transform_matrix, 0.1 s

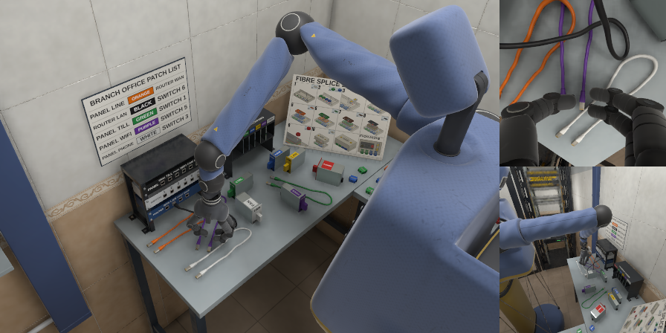R 639 86 39, 5 4 -100, -78 -62 -6, 18, tips 0 -22 159, 15 20 160, -15 19 160. Base. Camera -125 637 1205, 54 -51 -67, -69 -73 1
matrix: 0.620 -0.783 0.045 0.639 -0.784 -0.619 0.042 0.086 -0.004 -0.061 -0.998 0.039; gripper: 0.018; thumb: 0.000 -0.022 0.159; index: 0.015 0.020 0.160; middle: -0.015 0.019 0.160
base: 0.000 0.000 0.000

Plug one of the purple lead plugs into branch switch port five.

matrix: 0.620 -0.784 0.041 0.640 -0.785 -0.619 0.041 0.086 -0.007 -0.057 -0.998 0.037; gripper: 0.012; thumb: 0.000 -0.018 0.158; index: 0.015 0.018 0.160; middle: -0.015 0.017 0.160
